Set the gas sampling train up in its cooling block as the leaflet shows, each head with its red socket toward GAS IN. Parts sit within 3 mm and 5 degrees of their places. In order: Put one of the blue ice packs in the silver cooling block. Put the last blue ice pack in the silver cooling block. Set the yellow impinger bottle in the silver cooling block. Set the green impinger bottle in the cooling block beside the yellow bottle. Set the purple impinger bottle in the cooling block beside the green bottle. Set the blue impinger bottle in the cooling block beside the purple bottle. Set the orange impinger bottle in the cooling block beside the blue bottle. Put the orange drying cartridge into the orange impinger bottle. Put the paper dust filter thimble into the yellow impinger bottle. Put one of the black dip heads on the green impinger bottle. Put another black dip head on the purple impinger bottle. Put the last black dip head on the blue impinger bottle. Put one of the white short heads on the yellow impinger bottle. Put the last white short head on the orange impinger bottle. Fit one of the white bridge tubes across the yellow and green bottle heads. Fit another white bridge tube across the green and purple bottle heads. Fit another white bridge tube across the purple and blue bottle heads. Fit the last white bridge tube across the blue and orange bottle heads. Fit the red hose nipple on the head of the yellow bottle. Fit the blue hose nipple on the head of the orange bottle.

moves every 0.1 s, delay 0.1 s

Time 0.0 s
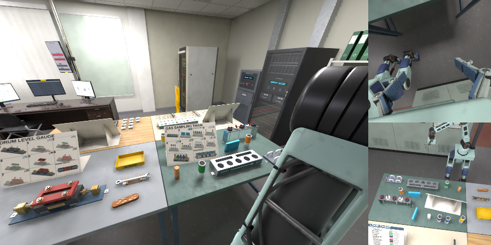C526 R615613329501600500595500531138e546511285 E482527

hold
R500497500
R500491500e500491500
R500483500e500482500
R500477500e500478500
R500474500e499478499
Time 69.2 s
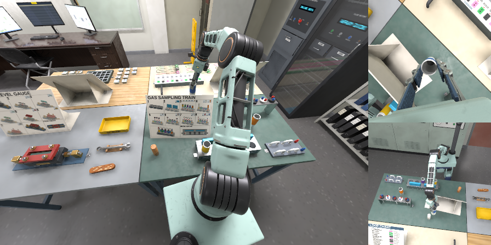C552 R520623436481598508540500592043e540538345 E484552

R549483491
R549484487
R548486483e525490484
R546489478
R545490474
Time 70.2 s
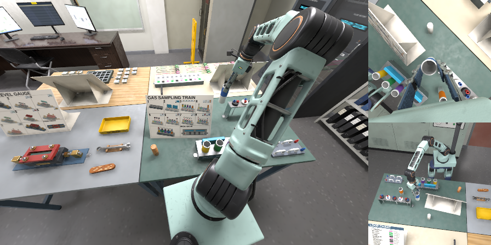C552 R569614406481598508540500592043e560523321 E484552

R524506453
R519508452
R516509451
R514510451
R513511450
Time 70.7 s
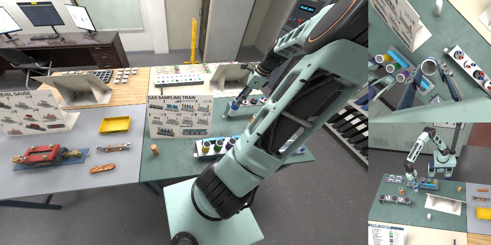C552 R579619382481598509540500592043e560513303 E484552

R512511451
R512512451
R512512451
R513513450
R511519455
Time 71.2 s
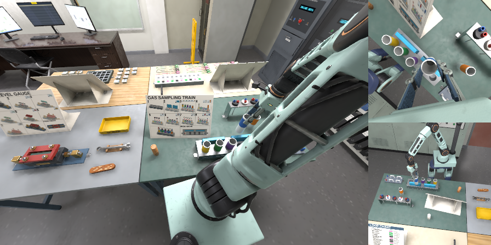C552 R586627352481598509540500591043e557507290 E484552

R509526463
R506526477
R502521490
R500512498
hold
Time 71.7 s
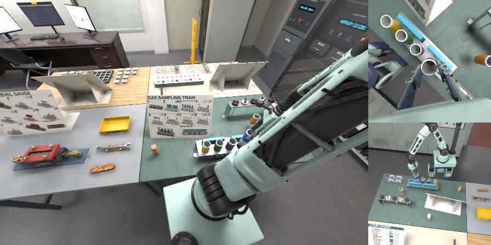C552 R588638343481598508540501592043e561509289 E484552

hold
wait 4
R500501500
R500503499
R500505499
R500506499501500500500
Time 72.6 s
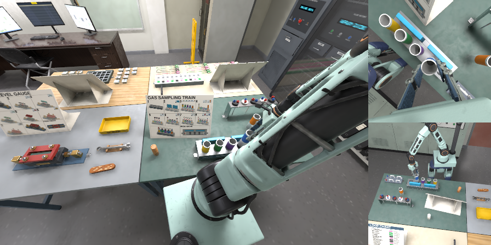C552 R588639343481598508540501592043e562509289 E484552

R500505499
R500505499
R500505499
R500505500
R500505500
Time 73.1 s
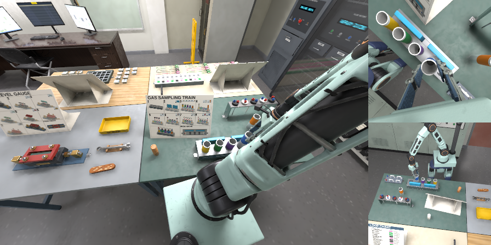C552 R588642343481598508540500592043e564510290 E484552

R499505500
R499504500
R500502500
hold
hold
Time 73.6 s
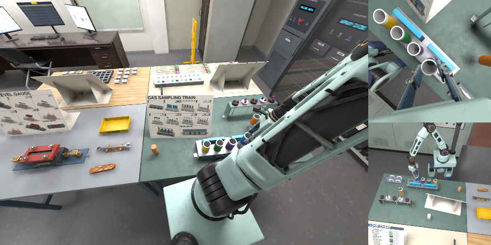C552 R588644343481598508540500592043e565511291 E484552

hold
R500505500
R500512500
R500517500
R499519500
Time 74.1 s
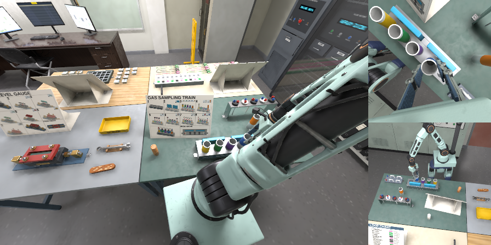C552 R588649343481598508540500592043e568513292 E484552

R500517500
R500513500
R500507500
hold
hold
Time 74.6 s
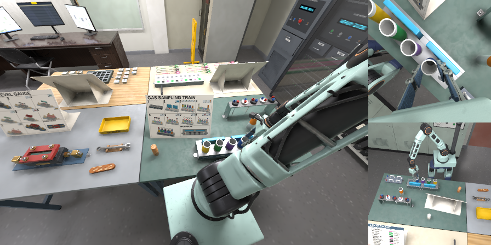C552 R588655343481598508540500592043e572516294 E484552

R500500500500500500514
hold
hold
hold
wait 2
R500491500
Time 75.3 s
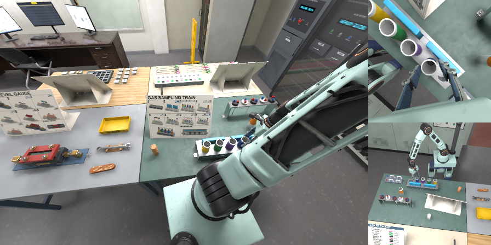C552 R588655343481598508540500592057e571516294 E484552

R501480500500500500515
R503470503
R507467510499500499500
R516476523499500497500
R524489535498500497500
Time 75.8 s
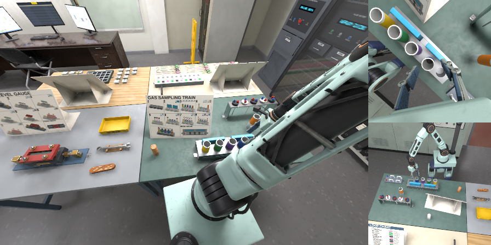C552 R591641346483598508540500592072e565511293 E484552

R529497541497500496500
R529500541498500495500
R528499541498500495500e515520525
R530499541498500494500
R531500543499500494500
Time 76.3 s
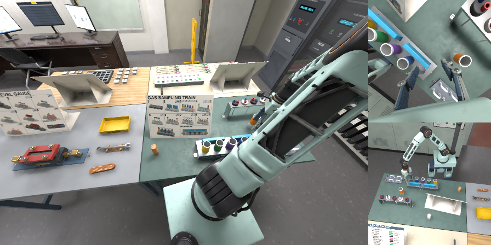C552 R606639369491600503540501592072e573522308 E484552

R529500542499500495500
R527503539499500495500
R525508534499500495500
R515513522
R507516510
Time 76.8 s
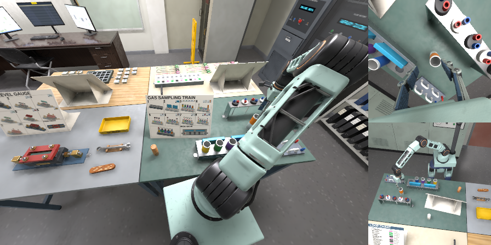C552 R621641389499600500540501592072e578537322 E484552

R502511503
hold
hold
hold
hold
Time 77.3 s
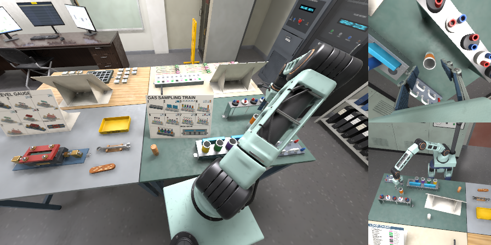C552 R621645390499600500540500592072e578539323 E484552

R500507499
R500515499
R501520499
R500521500500500499500
R500518500
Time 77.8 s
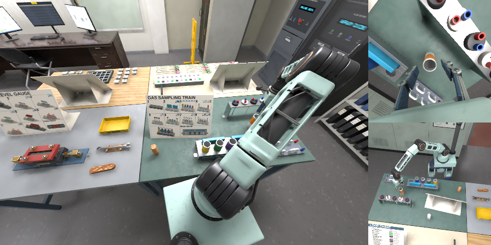C552 R621653390500600500540500592072e579542325 E484552

R500513500
R500507499
hold
R500500500
R501500500500500500460
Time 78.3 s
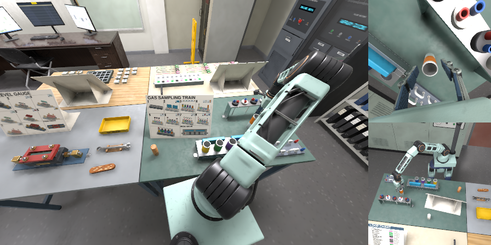C552 R621657390500600500540499592072e580543326 E484552

R501500500500500500460
R500500500500500500460
R500500500500500500465
hold
R500500500
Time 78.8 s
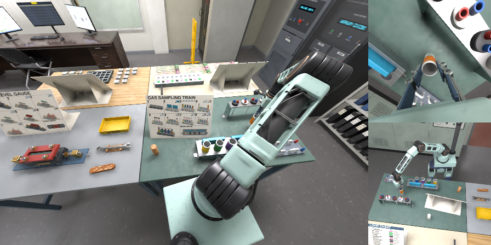C552 R622657390500600500540500592043e580543326 E484552

hold
hold
hold
hold
R500489499
R500478496
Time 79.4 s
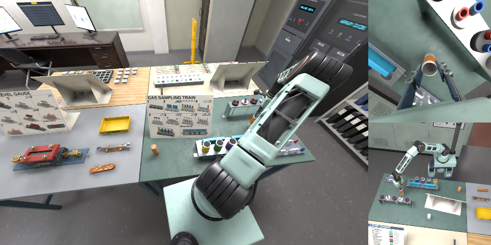C552 R621655390500600500540500592043e580543325 E484552

R501468484
R502464469
R502467458
R502473453
R500477451
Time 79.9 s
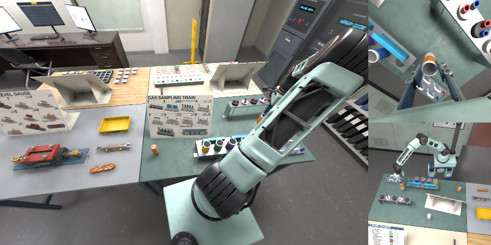C552 R623637370501600501540499592043e575526311 E484552

R496478450
R486482453
R476488458
R467497468
R464506478
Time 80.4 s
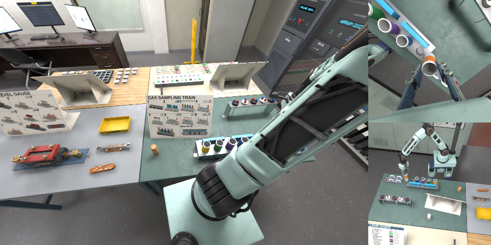C552 R613631349501600501540499592043e564511295 E484552

R474515488
R487519496
R497513499499500501500
R500504500
hold
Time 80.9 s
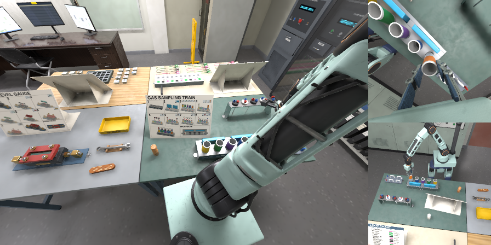C552 R606638346500600500540500592043e562511295 E484552

hold
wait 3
R500501500
R500503500
R500505501
R500505501
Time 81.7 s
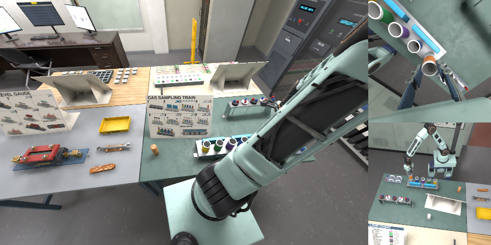C552 R606639346500600500540500592043e563511296 E484552

R500505500
R500505500
R500506500
R500506500
R500505500
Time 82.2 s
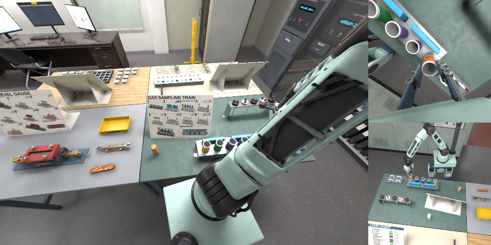C552 R606642346500600500540500592043e564512297 E484552

R500505500
R500504500
hold
hold
hold
hold
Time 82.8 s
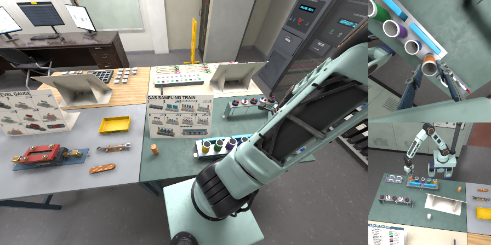C552 R606644346500600500540500592043e565513298 E484552

R500505500
R500512500
R500517500
R499519500
R499518500
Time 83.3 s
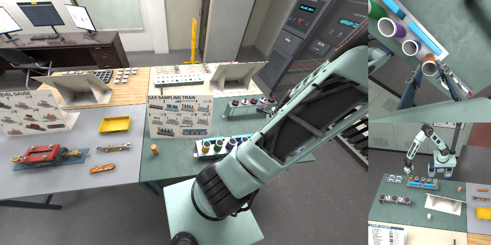C552 R606651346500600500540500592043e568516300 E484552

R500513500
R500507500
hold
hold
R500500500500500501514
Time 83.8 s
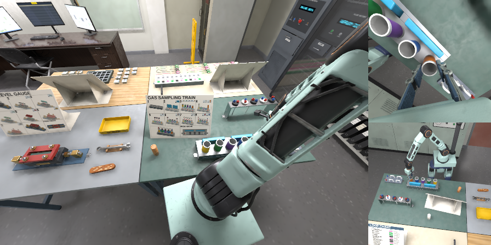C552 R606654346500600500540500592043e570517302 E484552

hold
hold
R500500500
hold
hold
hold
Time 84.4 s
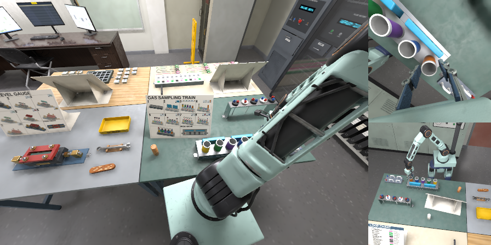C552 R606654346499600500540501592057e571518302 E484552

hold
R500489500
R499478500500500500503
R493469500
R483468499
R467479498
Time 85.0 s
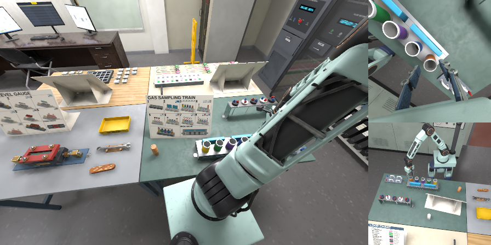C552 R602642346499600500540500592060e563511297 E484552

R452493497
R445501497
R444503497
R445502496
R444502496
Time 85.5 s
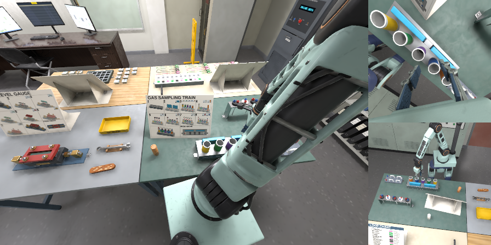C552 R570641344500600500540500592060e547505294 E484552

R444502497
R446502497
R446502497
R445502496
R445502497500500500500
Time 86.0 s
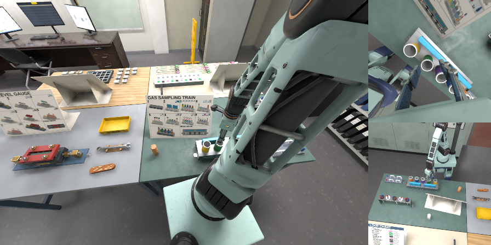C552 R543642342500600500540500592060e535501291 E484552

R444503497
R444503497
R445503497
R445502497
R444502497
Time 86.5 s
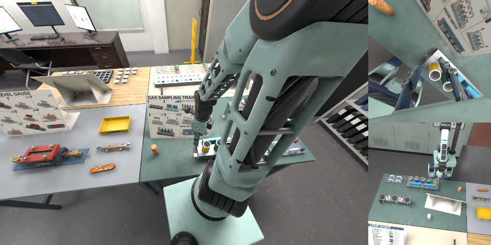C552 R512644340501600501540499592060e526501292 E484552

R444503497
R444503497e491506520
R443503498e489507522
R444503498
R444503497
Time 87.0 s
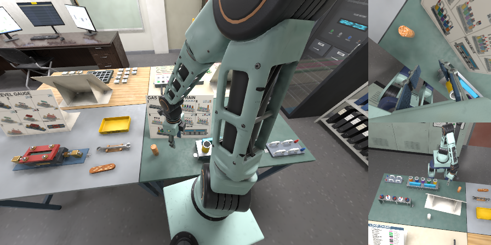C552 R482645338501600500540499592060e519504302 E484552

R445503497
R446505497
R452508497
R468514498
R485518500
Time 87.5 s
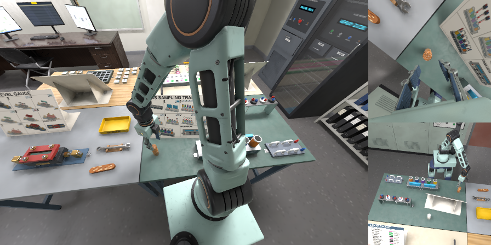C552 R455650336501600500540500592060e505511313 E484552

R496513500
hold
hold
hold
hold
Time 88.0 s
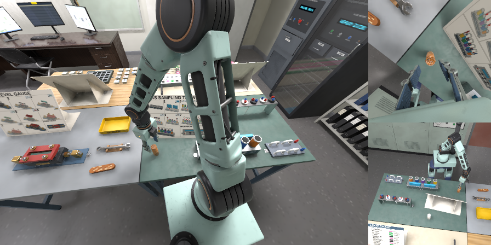C552 R455652336500600500540500592060e503512315 E484552

R498508503
R497516506
R498518505499500500500
R499515502
R500508500
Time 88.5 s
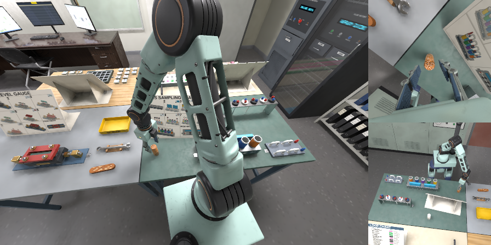C552 R454659338500600499540501592060e499517320 E484552

hold
R500500500
R500500500500500500460
R500500500500500500460
R500500500500500500460
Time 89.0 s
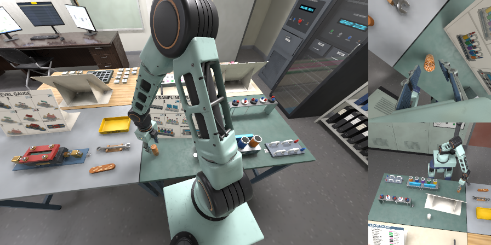C552 R454660338500600500540501592054e499517320 E484552

R500500500500500500464
hold
hold
hold
hold
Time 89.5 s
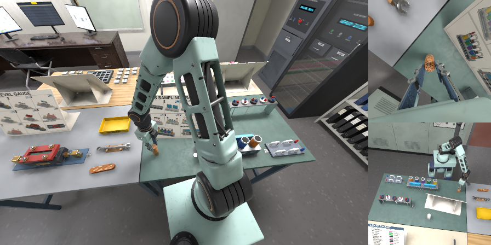C552 R454660338500600500540500592033e499517320 E484552

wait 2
R500490500
R502479501
R512468503
R523462506
R535467509
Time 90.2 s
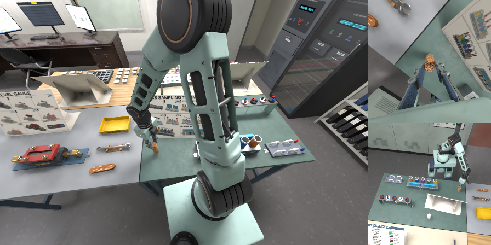C552 R459647339499600500540500592033e508510312 E484552

R544476511
R548482512
R548483512
R548484512
R549484511
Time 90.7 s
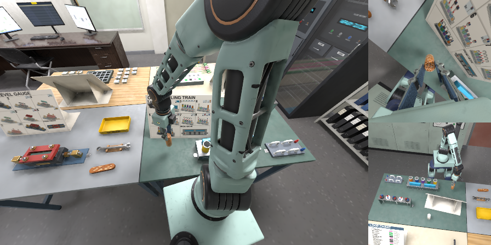C552 R482637345499600500540501592033e522503298 E484552

R550484511
R550484510
R550486508
R550486507
R551487506
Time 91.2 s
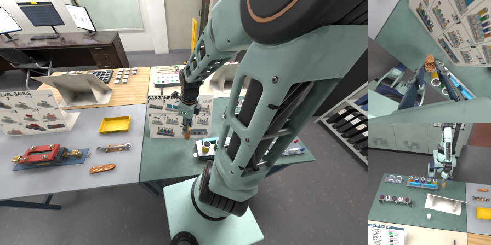C552 R509629350499600499540501592033e525500287 E484552

R552488505
R552488504
R552489503
R552490502
R552491501
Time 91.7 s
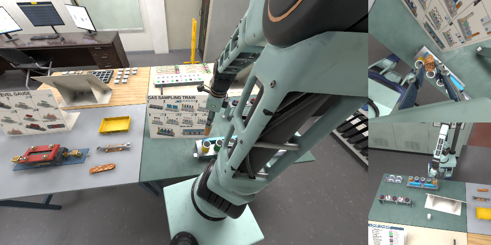C552 R540621353499600499540501592033e528500284 E484552

R552492499
R553492498
R552493496
R552494496
R552495495
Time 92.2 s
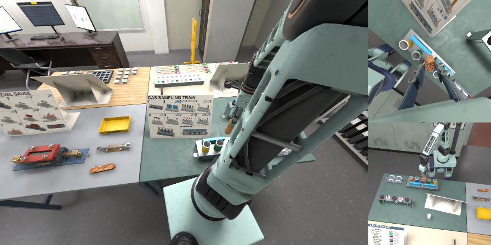C552 R566618351499600499540501592033e535501287 E484552

R553496493
R552496493e522505505
R551496493
R549499493
R543504494
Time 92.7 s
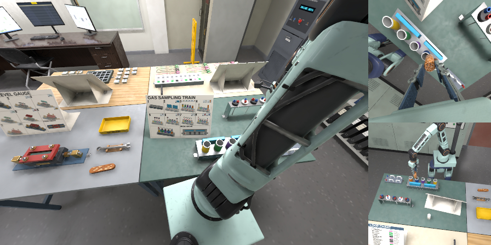C552 R598615348499600499540501592033e547504291 E484552

R528511496
R513515498
R503511500
hold
hold
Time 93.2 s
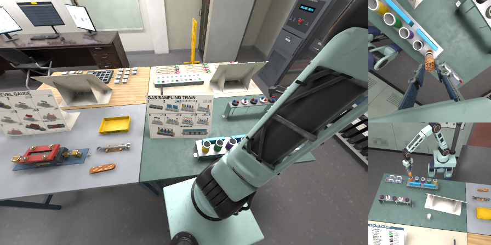C552 R606621346500600499540501592033e553506293 E484552

hold
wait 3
R500501499
R500503499
R500505499
R500506499
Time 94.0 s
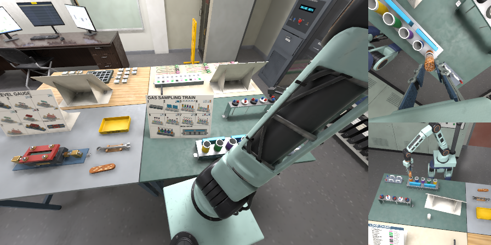C552 R606621346500600499540501592033e553506294 E484552

R500505499
R500505499
R500505500
R500506500
R499506500
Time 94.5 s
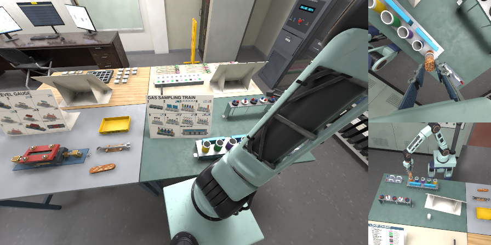C552 R606625346500600499540501592033e554507294 E484552

R499505500
R500502500
hold
hold
R500501500
R500508500
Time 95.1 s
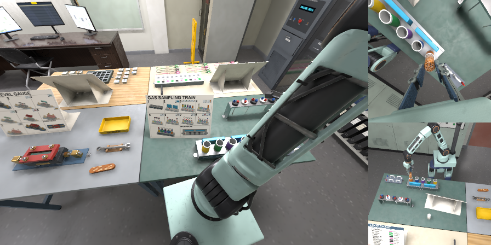C552 R605626346500600499540501592033e555507295 E484552

R500516500
R500522500
R500526500
R500527500
R500526500
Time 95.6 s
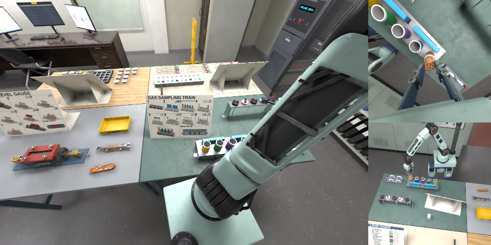C552 R605639346500600499540501592033e560511299 E484552

R500523500
R500518500
R499510500
hold
R500500499
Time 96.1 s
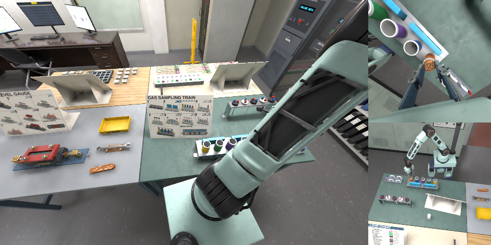C552 R605647346500600499540501592033e563514302 E484552

hold
hold
hold
R500500501501500500511
hold
